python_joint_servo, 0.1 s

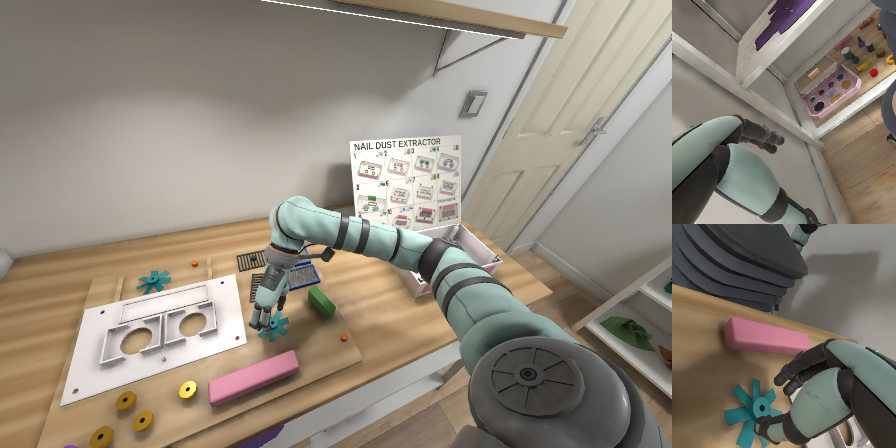R joints 53 54 -40 104 135 -102 -35, 424 -157 850, 0 1 -100, -48 88 1, 34, tips 13 16 105, 18 62 105, 3 63 106. L joints -37 25 -17 81 39 9 -22, 70 331 469, 0 0 -100, -100 0 0, 81, tips 13 10 103, 18 -89 104, 3 -89 105. Torso joints 195. Base. Head -37 31. Camera 161 -54 1325, 58 -52 -63, -59 -80 11
right.servo_j([0.919, 0.944, -0.691, 1.815, 2.348, -1.789, -0.619])
right.gripper.move(0.034)
right.move_thumb(0.013, 0.016, 0.105)
right.move_index(0.018, 0.062, 0.105)
right.move_middle(0.003, 0.063, 0.106)
left.servo_j([-0.643, 0.435, -0.300, 1.418, 0.681, 0.161, -0.382])
left.gripper.move(0.081)
left.move_thumb(0.013, 0.010, 0.103)
left.move_index(0.018, -0.089, 0.104)
left.move_middle(0.003, -0.089, 0.105)
torso.move(0.195)
base.move(0.000, 0.000, 0.000)
head.move(-0.645, 0.542)

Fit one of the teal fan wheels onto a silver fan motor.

right.servo_j([0.883, 0.920, -0.673, 1.804, 2.314, -1.795, -0.626])
right.gripper.move(0.025)
right.move_thumb(0.013, 0.021, 0.104)
right.move_index(0.018, 0.059, 0.105)
right.move_middle(0.003, 0.060, 0.105)
head.move(-0.644, 0.542)
